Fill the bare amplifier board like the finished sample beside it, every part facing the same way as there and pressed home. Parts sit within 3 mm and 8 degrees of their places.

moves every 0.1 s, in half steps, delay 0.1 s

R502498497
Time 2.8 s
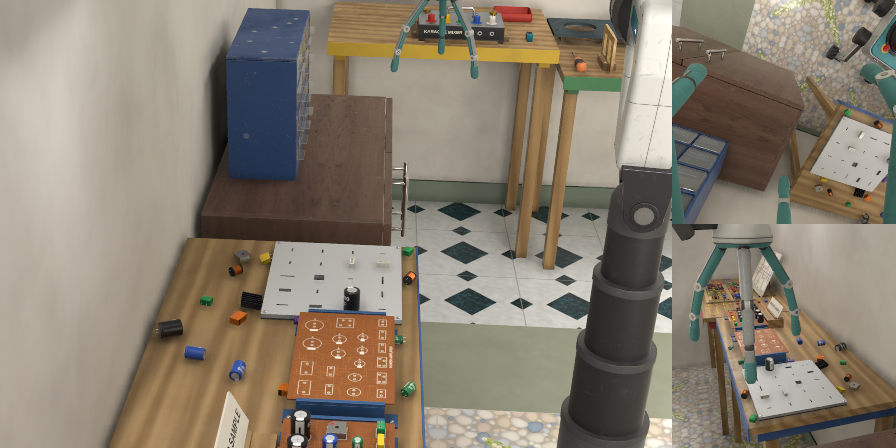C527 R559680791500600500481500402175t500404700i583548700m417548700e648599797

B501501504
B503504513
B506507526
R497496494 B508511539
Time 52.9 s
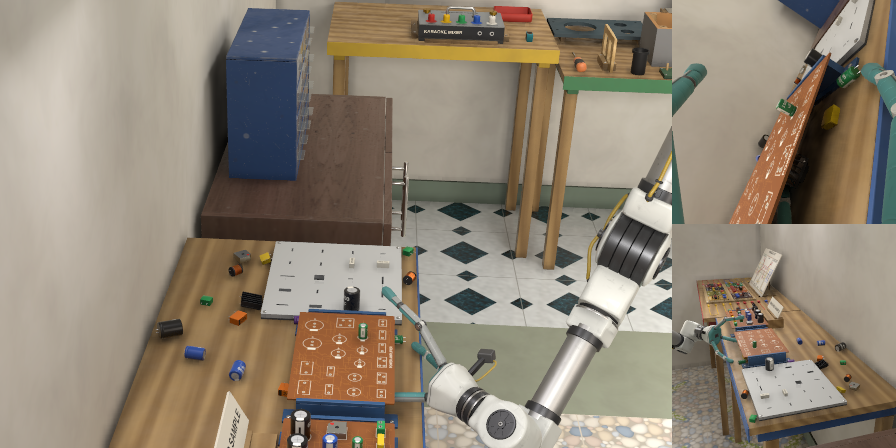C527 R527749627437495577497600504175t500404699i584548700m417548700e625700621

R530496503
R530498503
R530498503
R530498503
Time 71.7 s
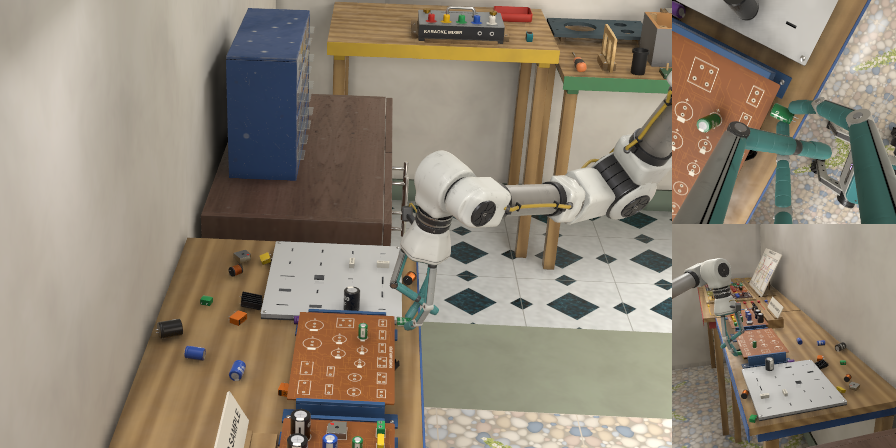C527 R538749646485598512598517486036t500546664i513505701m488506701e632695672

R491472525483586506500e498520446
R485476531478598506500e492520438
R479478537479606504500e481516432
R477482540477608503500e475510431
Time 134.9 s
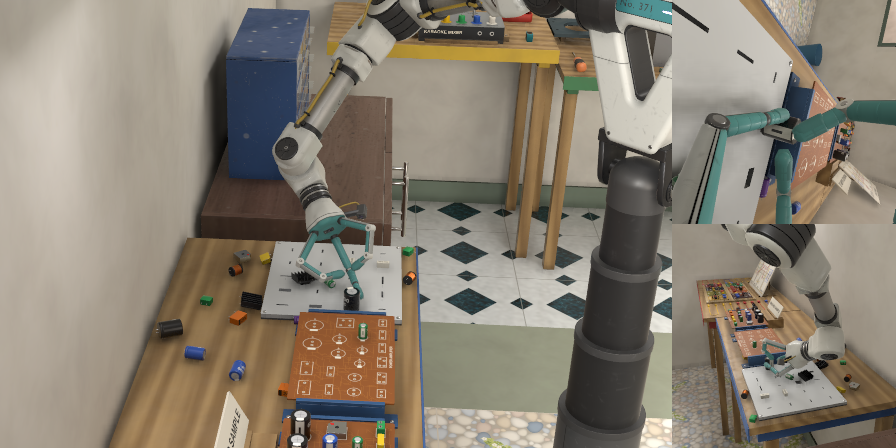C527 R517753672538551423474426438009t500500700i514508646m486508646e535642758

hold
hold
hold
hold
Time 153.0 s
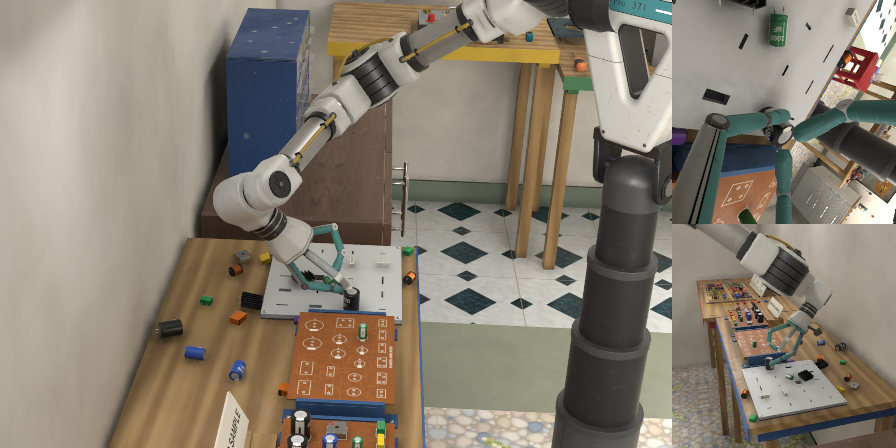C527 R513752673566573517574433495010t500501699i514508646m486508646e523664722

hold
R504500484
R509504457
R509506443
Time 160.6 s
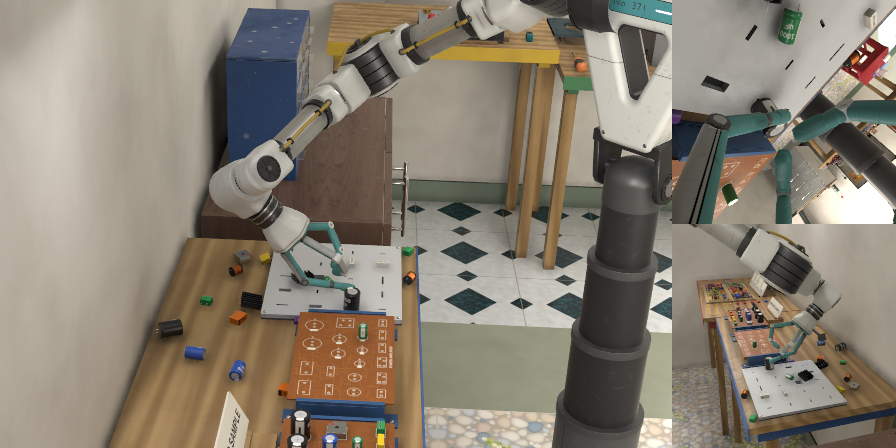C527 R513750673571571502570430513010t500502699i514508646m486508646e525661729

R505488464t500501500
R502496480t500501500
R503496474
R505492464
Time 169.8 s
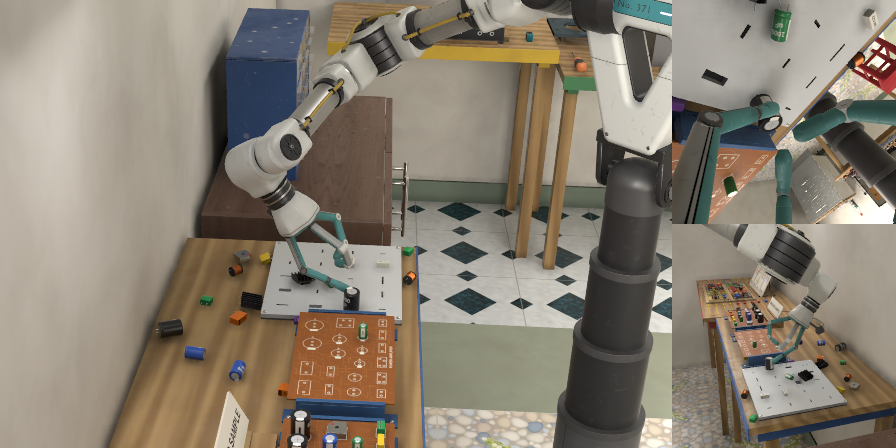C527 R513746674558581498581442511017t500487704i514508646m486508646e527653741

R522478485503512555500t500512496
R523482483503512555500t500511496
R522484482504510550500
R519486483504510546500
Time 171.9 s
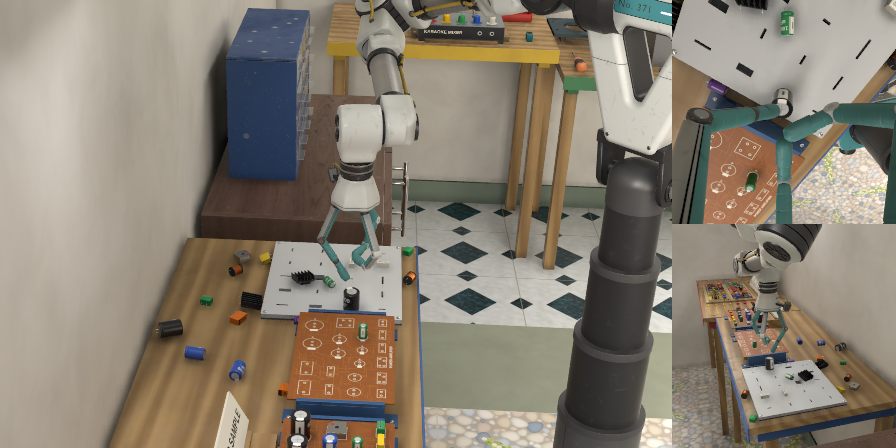C527 R514742670500600501600500498006t500487699i506503654m494504654e531640754

Rt500492500i495498502m505498502
Rt500491500i495499502m505498502
Rt500491500i495499502m505498502
Rt500490501i494499502m505498502
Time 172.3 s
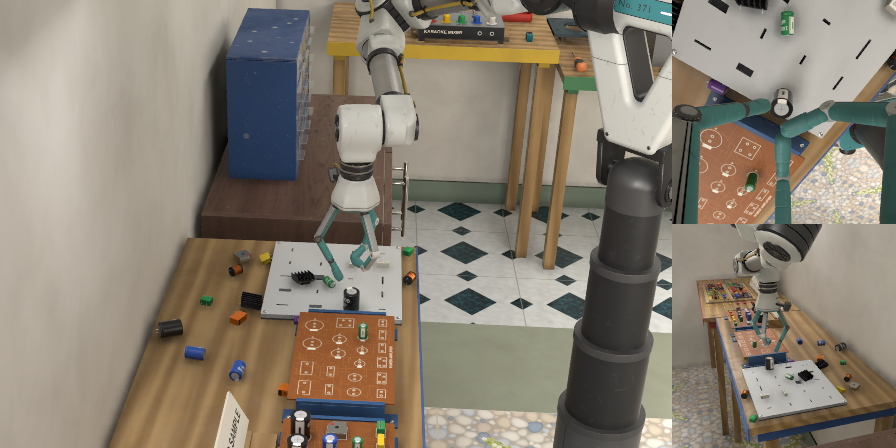C527 R514742670500600501600500498012t500475699i506501659m494502659e531640754

Ri494499502m505498502
Rt500496500i494499502m505498502
Ri494499502m505499502
Ri494500502m505499502
Ri495500502m505499502
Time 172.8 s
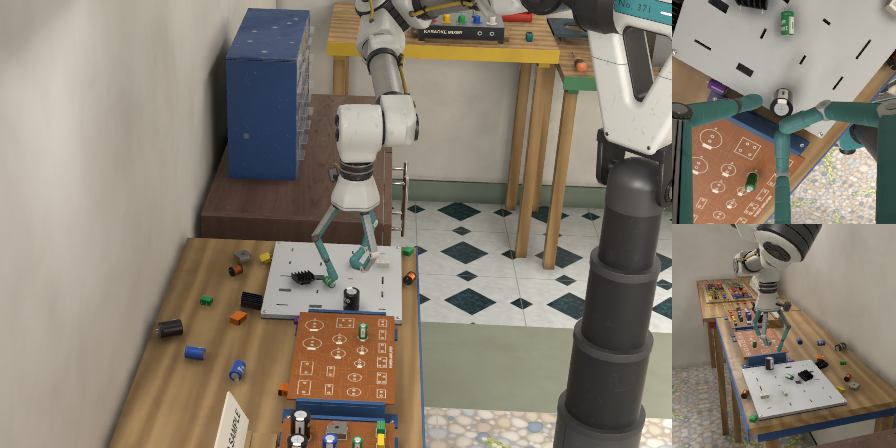C527 R514742670500600501600500498016t500467699i504499667m494502667e531640754

Ri496501503m505499502
Ri497501503m505499502
Ri498502503m504499502
Ri499502503m503500503
Ri499502503m501500503
Ri500502503m500501503
Ri500502503m499501503
Ri501502503m499501503
Ri501501503m499501503
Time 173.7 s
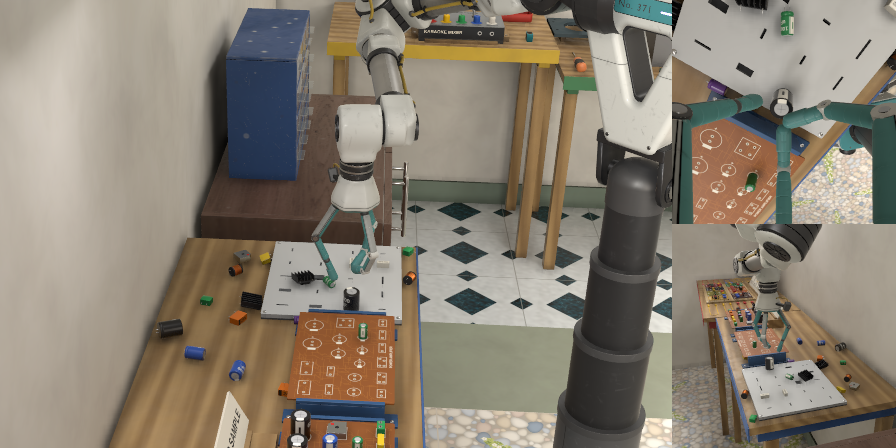C527 R514742670500600501600500498019t500467699i506503678m494503678e531640754

Ri502501503m498501503
Ri495497502m505497502
Ri503501503m498501503
Ri504502504m496502504
Ri506504504m494504504
Ri504503504m496503504
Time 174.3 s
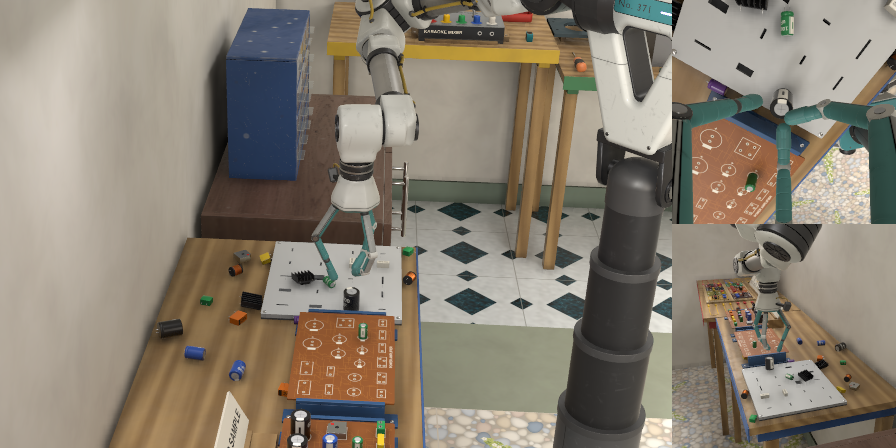C527 R514742670500600501600500498022t500467699i508504683m492504683e531640754

Ri504502503m496502503
Ri503502503m497502503
Ri503502503m496502503
Ri503502503m497502503
Ri503502503m497502503
Ri503502503m497502503
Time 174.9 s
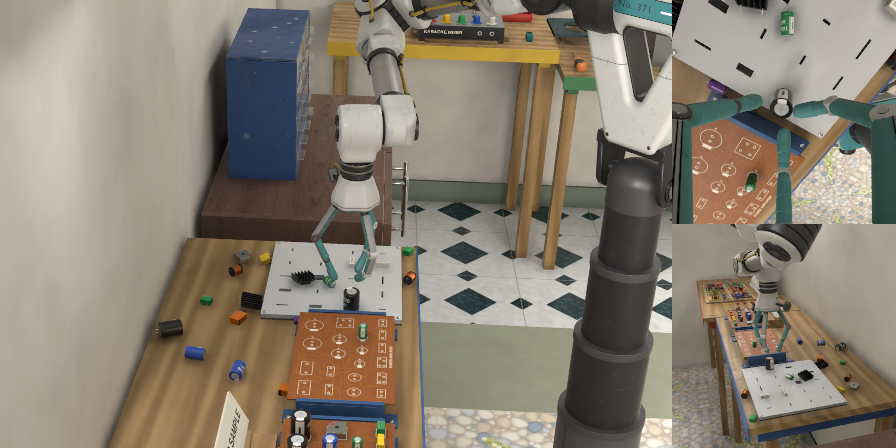C527 R514742670500600501600500498034t500467699i516509690m484509690e531640754

Ri503502503m497502503
Ri504502503m497502503
Ri504502503m496502503
Ri504502503m496502503
Ri504502502m496502503
Ri504502502m496502502
Ri504502502m496502502
Ri503502502m496502502
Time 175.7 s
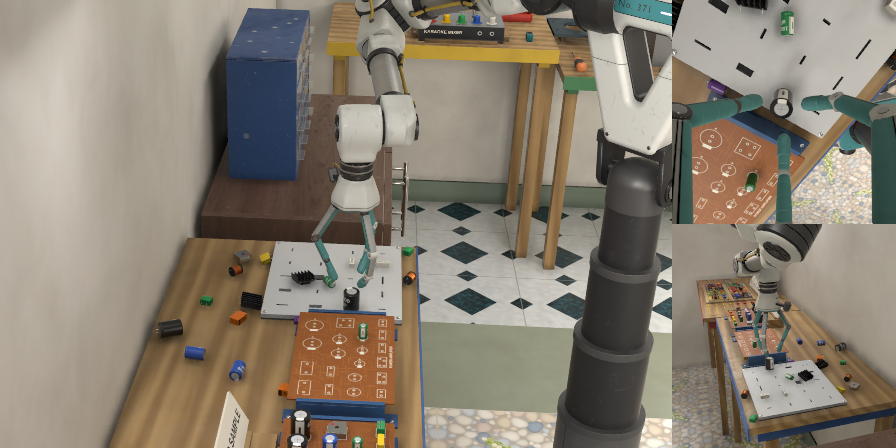C527 R514742670500600501600500498049t500467699i526515697m474515698e531640754

Ri502502502
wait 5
R502512497
R504526493
R504538493
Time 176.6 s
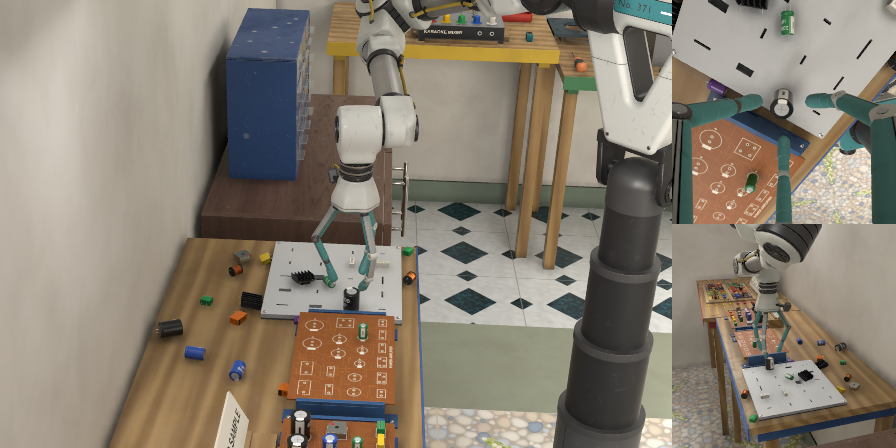C527 R514743669500600501600500498054t500467699i529517700m471516699e531641754

R503540495499500502500
R503534499
R503526499
R503514499
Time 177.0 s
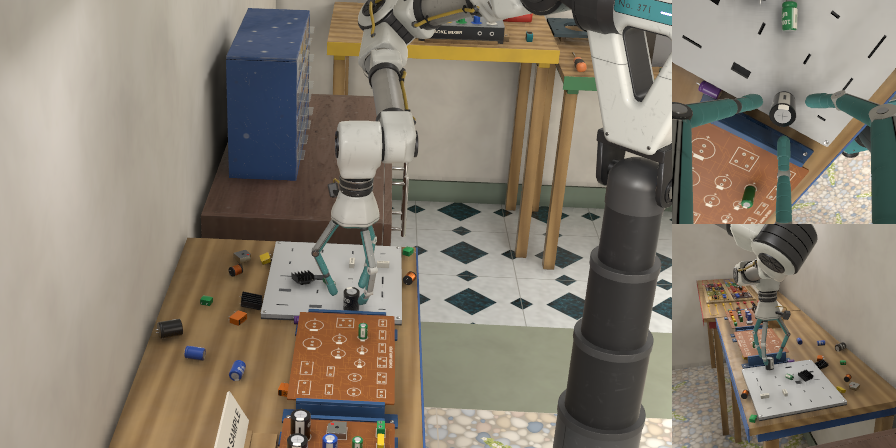C527 R514750669500600500600500498054t500467699i529517700m471516699e532646753

R503508499
hold
hold
hold
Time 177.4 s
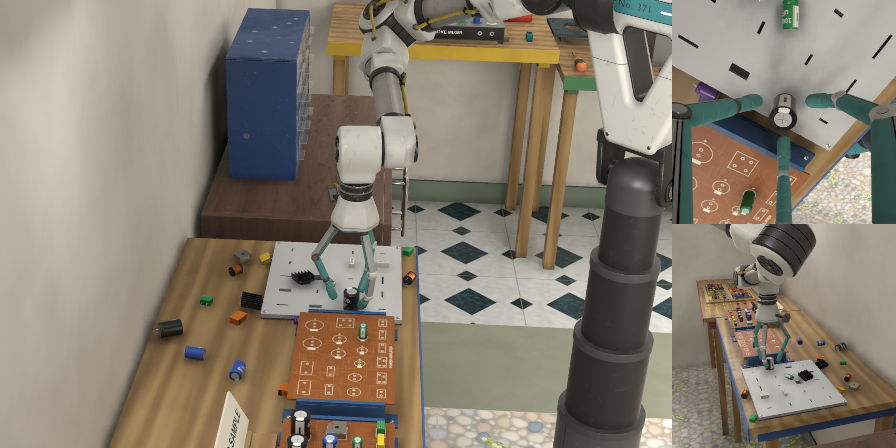C527 R514751669500600500600500498054t500467699i529517700m471516699e533647752

Rt500513500i489493500m512493500
Rt500518499i478487494m522487494
Rt500522495i478487493m522487493
Rt500522494i478487491m522488491
Rt500525491i479488491m521488491
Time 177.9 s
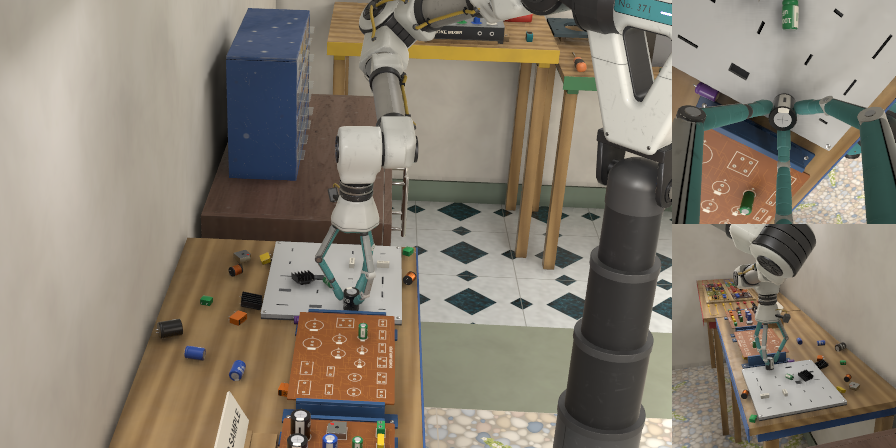C527 R514751669500600500600500498025t500480699i516509697m485509697e533647752

Rt500525491
Ri479487491
Ri479486491m520486491
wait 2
R498496503500500496500
R491496508499500493500
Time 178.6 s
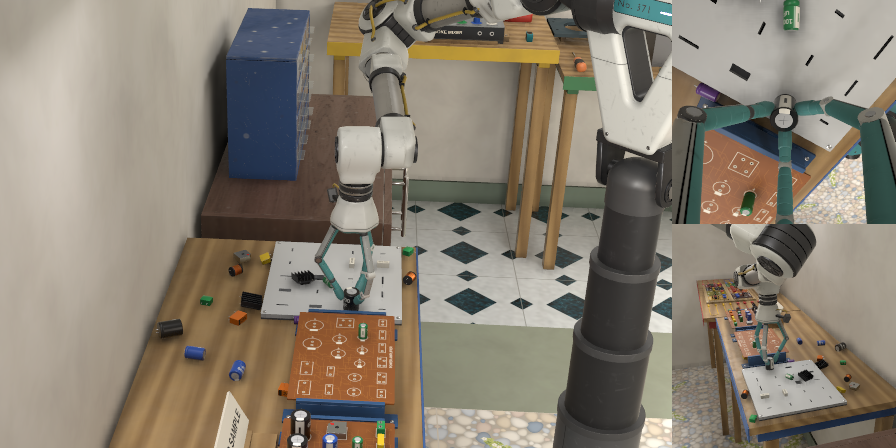C527 R514752669500600500600500498023t500483698i515510697m485510697e533648752

R486494508500500488500
R482494508500500488500
hold
hold
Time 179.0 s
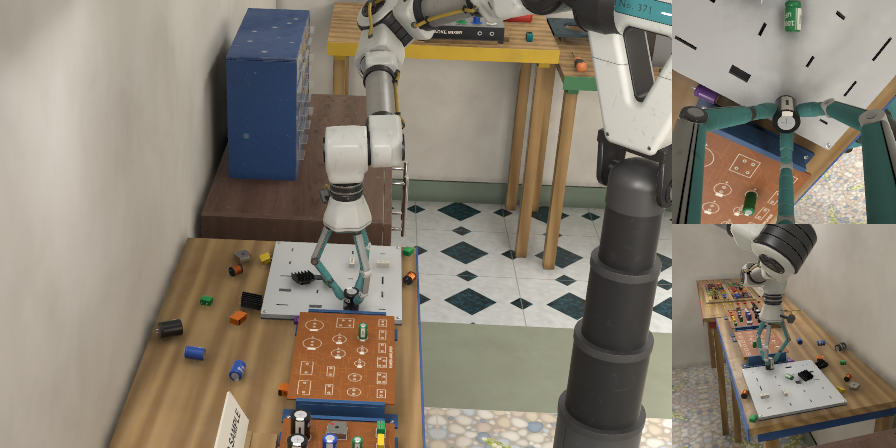C527 R513752669507600500600493498024t500486697i515513698m484513698e532646752

R490494506
hold
hold
R505494507501502510500
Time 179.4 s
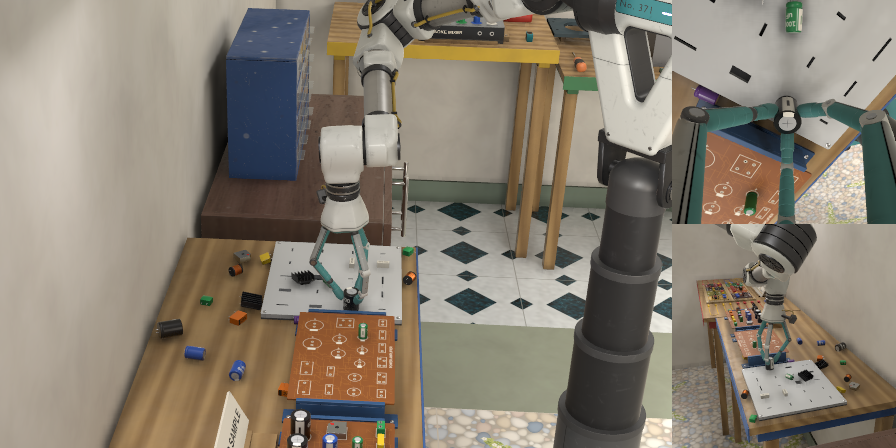C527 R513752669508600499600492498024t500487697i515514698m484514698e531646752

R518494505502502517500
R531494506503502523500
R539494504502500522500
R535494504500500516500
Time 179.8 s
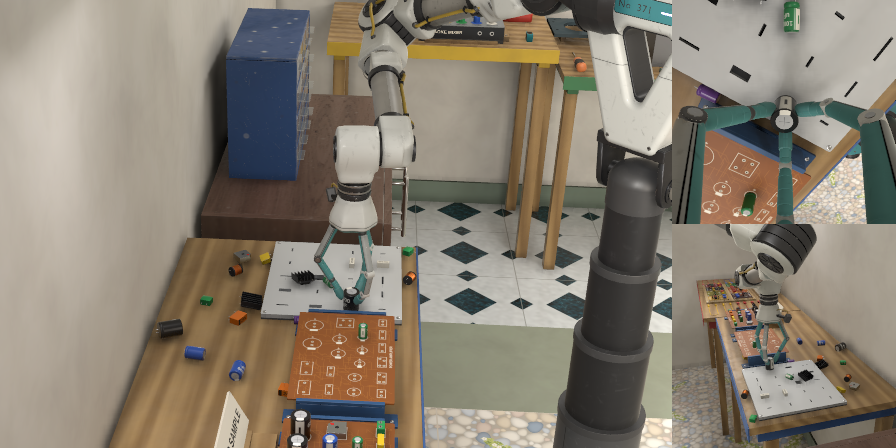C527 R514751669498600500600502498023t500483698i514510697m484510697e532646753

hold
hold
hold
hold
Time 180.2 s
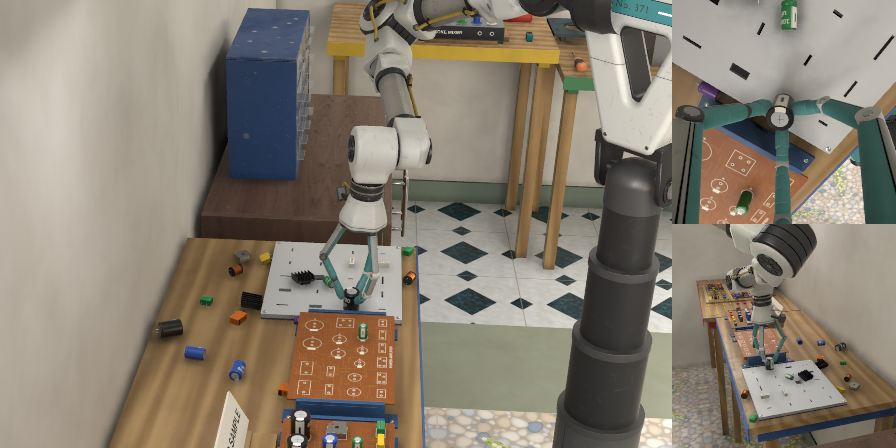C527 R515751669492600499600508498023t500479699i514507697m484507697e534647754

R513496510501502494500
R505494516500502491500
R499494522501500489500
R496496523501500489500
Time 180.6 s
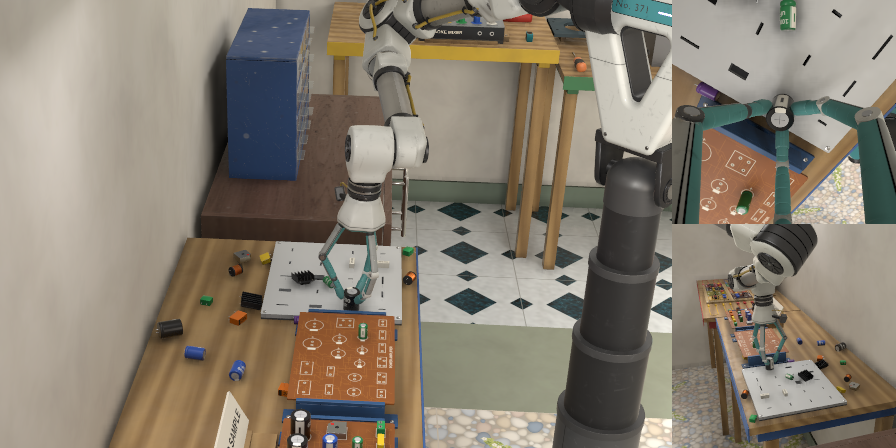C527 R515751669495600499600505498023t500479699i513507697m484507697e533646754

R498496524
R502496522503502495500
hold
hold
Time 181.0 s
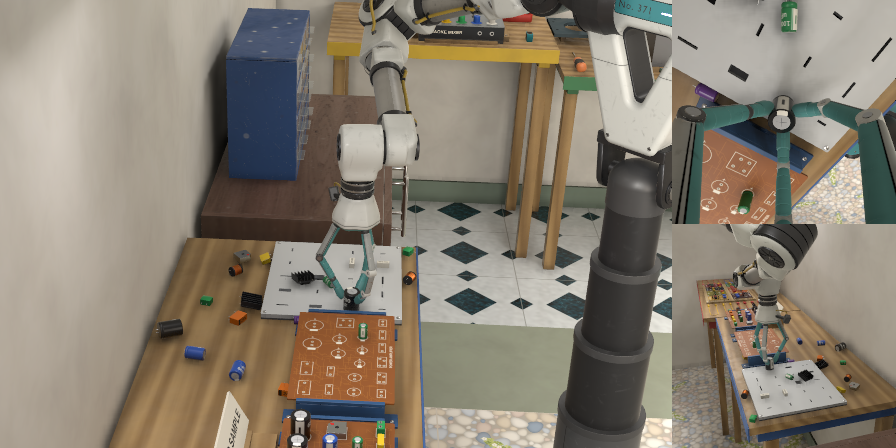C527 R514751669499600498600501498023t500481698i512509697m482509698e533644754

hold
R492496514503502495500
R479494509503502490500
R469494506504502489500
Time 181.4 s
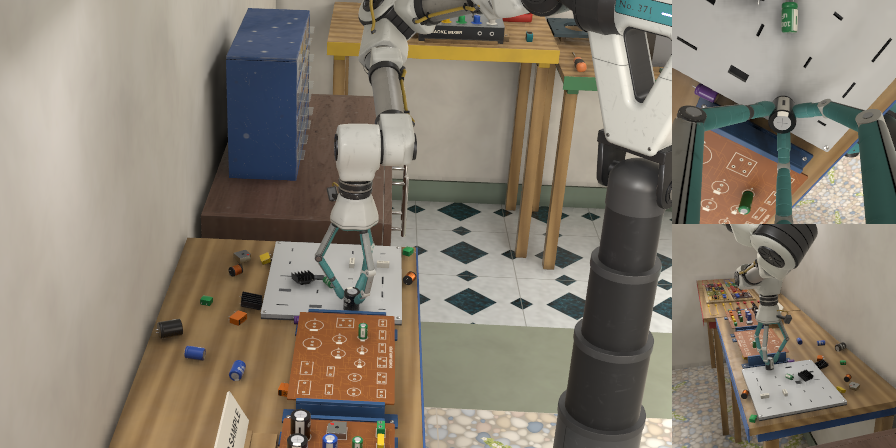C527 R514751669501600498600499498023t500483698i512510697m482511698e532644754

R463494504503502490500
R468494505
hold
hold
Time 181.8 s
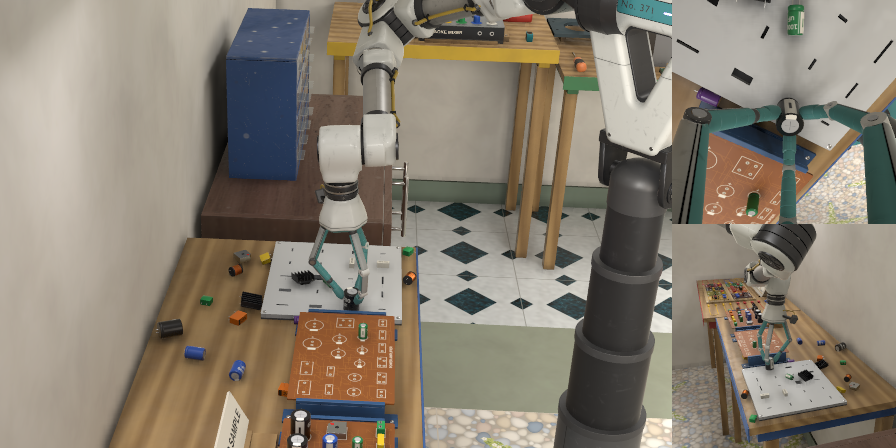C527 R512752669508600499600492498025t500491696i514517698m483518698e531645752

hold
R503492506501500510500t500517493
R527492506501500519500t500519492
R548492504502500524500t500520491
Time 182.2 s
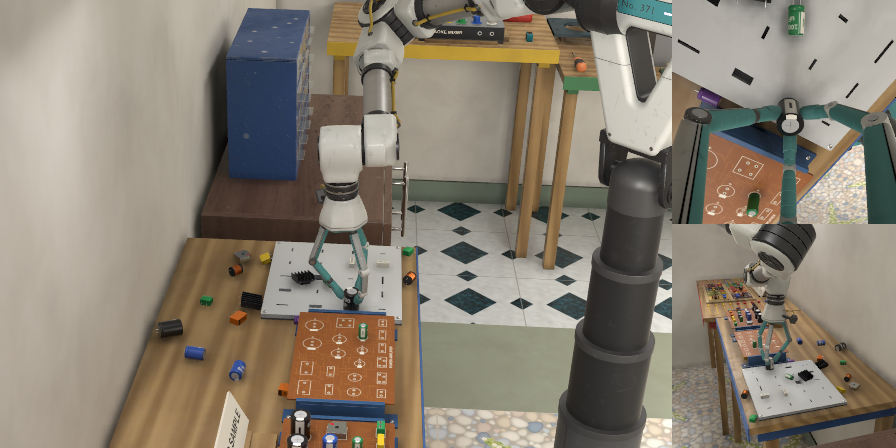C527 R512751669506600499600494498025t500490696i514517698m483517698e531646752

R560494504502502524500t500523490i481482491m522481490
R554494503t500528488i482487492m521487491
R545494502
hold
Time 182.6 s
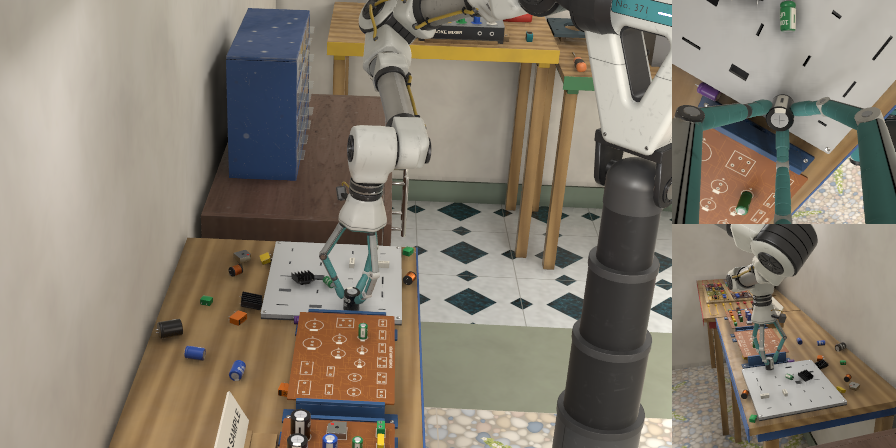C527 R515751669492600500600508498023t500479699i513507697m484507697e533646754

R535494504501500498500
hold
hold
hold
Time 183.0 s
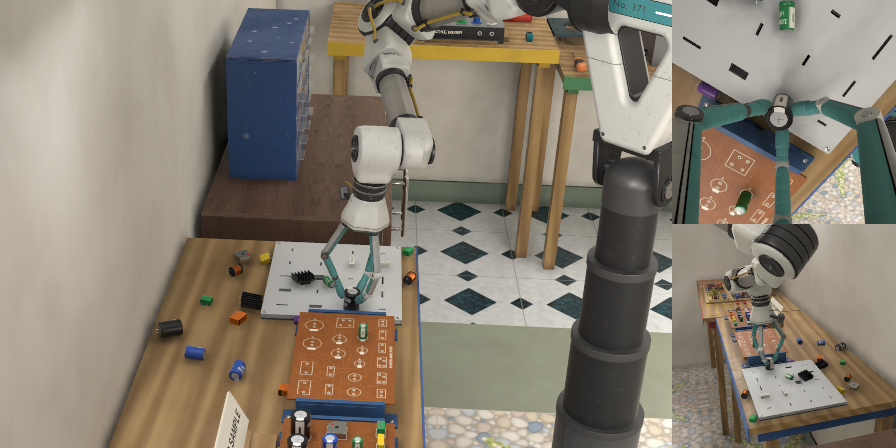C527 R516751669491600500600509497023t500478699i513506697m484507697e534647754

hold
R483496509502500480500
R443496511500500468500
R439494511499500469500
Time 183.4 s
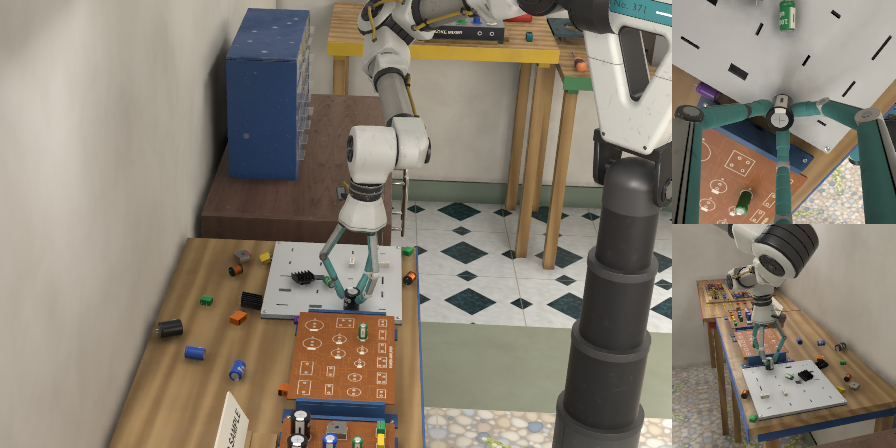C527 R515751669496600500600504498023t500482698i512510697m484510697e534647754

R462492511499502486500
R518492508500502512500t500522490
R566492505502502529500t500519491i482478491m521478490
R571492504503500527500
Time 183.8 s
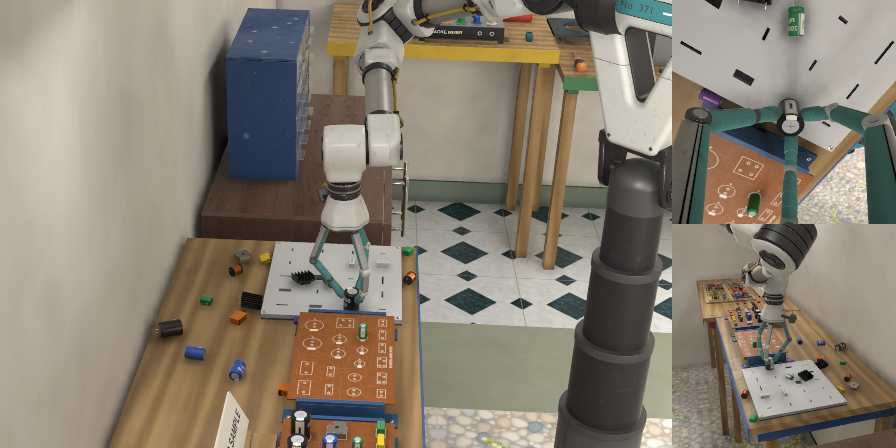C527 R512751669502600500600498498025t500490696i512517697m483518698e531645752

R550494505500500512500t500528488i484487493m520487492
R492496509500500488500t500533487i484491493m521490492
R446496511501500470500
R441494510501502473500
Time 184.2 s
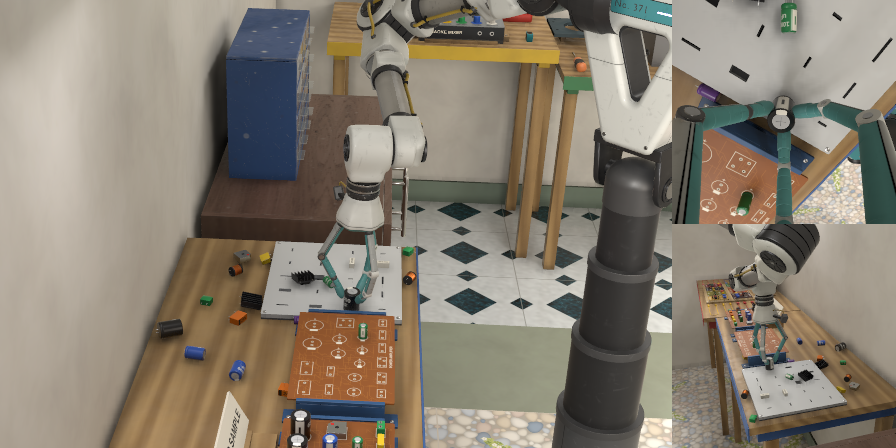C527 R514751670497600499600503498023t500484697i512511697m483512697e533645754

R463494509501502487500
R519494506502502513500t500519492i483479492m522478490
R566492505502500529500t500516493i482476491m521475490
R573492505500500528500t500519492m522476490
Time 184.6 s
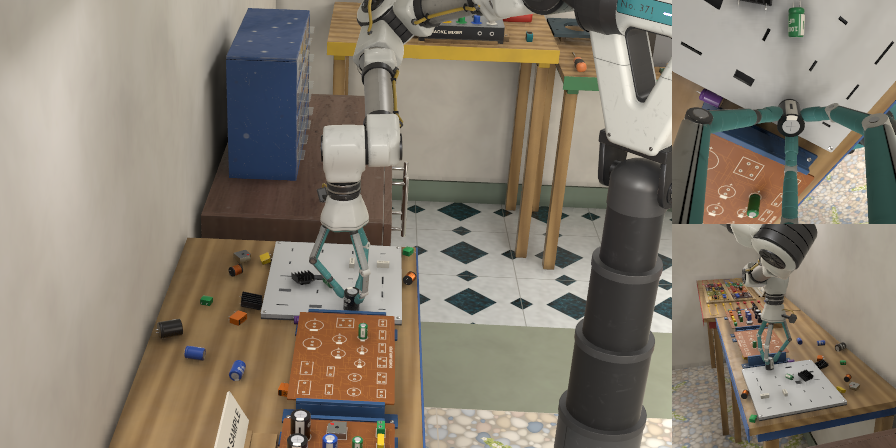C527 R512751669502600500600498498025t500490696i512517697m483518698e531645752

R550494505500500512500t500528488i484487492m521486492
R491496508500500488500t500533487i484492493m521491492
R444496510501500470500
R441494510500502472500
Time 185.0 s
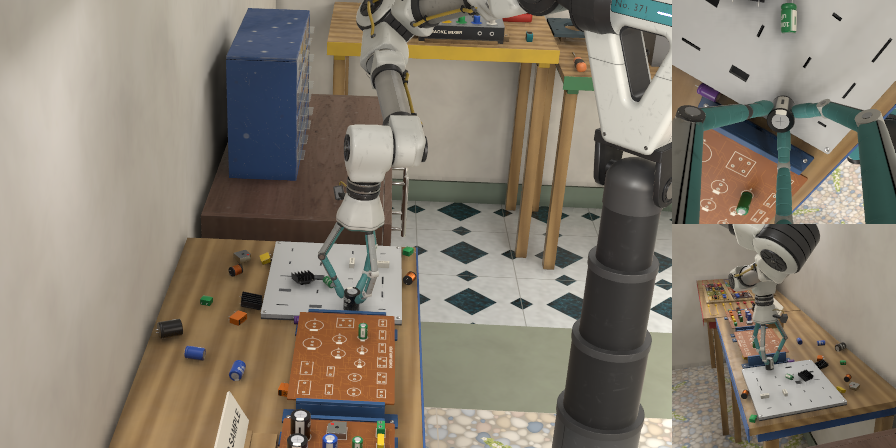C527 R514751670497600499600503498023t500484698i511511697m483512698e532645754

R464494507501502487500t500525490i484485493m522483491
R519494506502502513500t500517493i484478492m522477490
R567492503502502529500i483477491
R571492504500500528500i482478491m522477490
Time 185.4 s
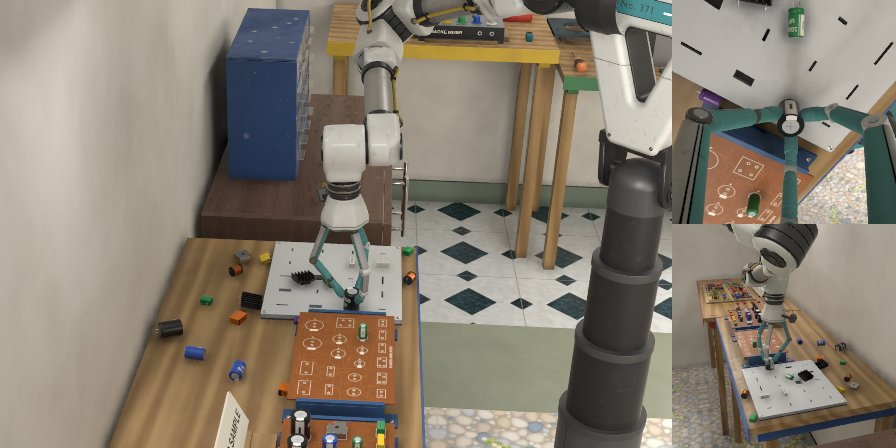C527 R513751670502600500600498498025t500489696i512517698m483518698e531644752

R548496504500500512500t500526489i483486492m522485491
R491498508501500489500t500533487i484492493m521491492
R444496510501500470500
R440494508500502472500
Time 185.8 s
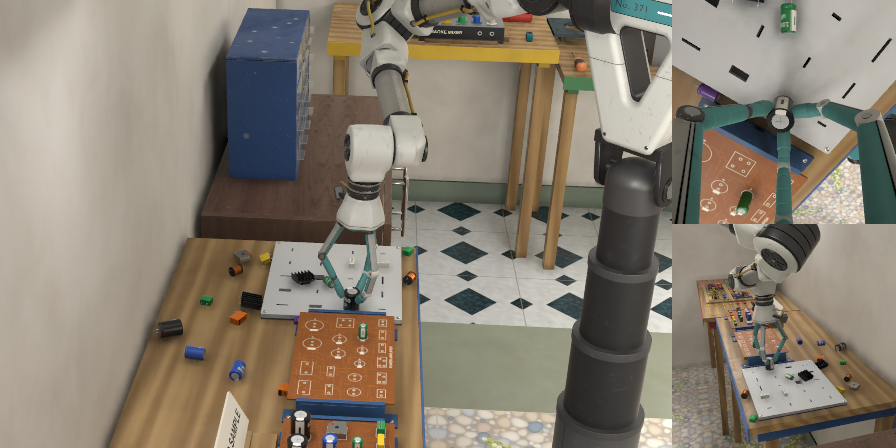C527 R514751670497600500600503498023t500483698i511511697m483512698e532645754

R464494507501502487500t500523491i484483492m522482491
R519494506502502513500t500516493i484478492m522477490
R566494505502500529500t500514494
R571494504500500528500t500517493i482478491m523477490
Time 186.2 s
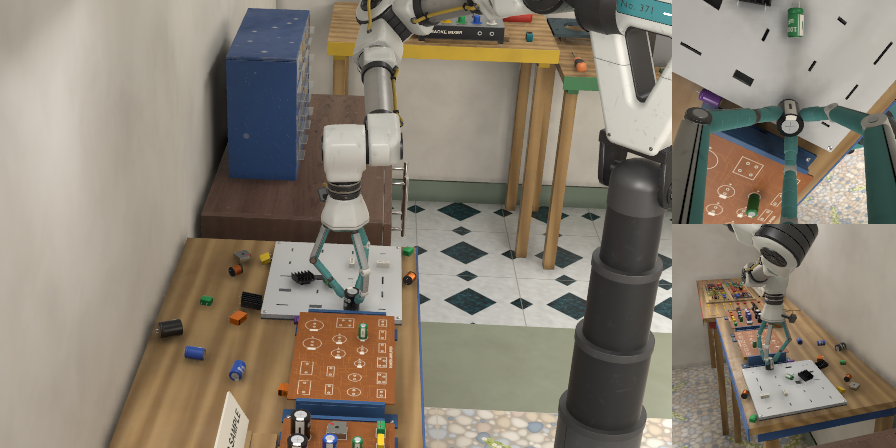C527 R513751670502600500600498498025t500489696i512516697m483517698e531644752

R548494504500500512500t500525490i482484491m523483490
R491498508500500488500t500533487i484492493m521491492
R442496509501500470500
R440496509501502473500
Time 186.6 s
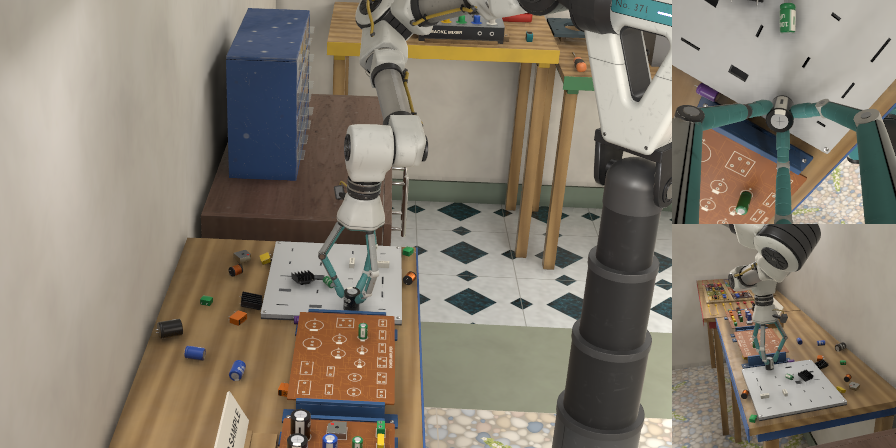C527 R514751670497600499600503498023t500483698i511511697m482512698e532644754

R462494506501502487500t500523491i484483492m523482490
R519494506502502513500t500516494i484478492m522477490
R567494503502500529500t500514494
R571494504500500528500t500517493i482478491m523477490
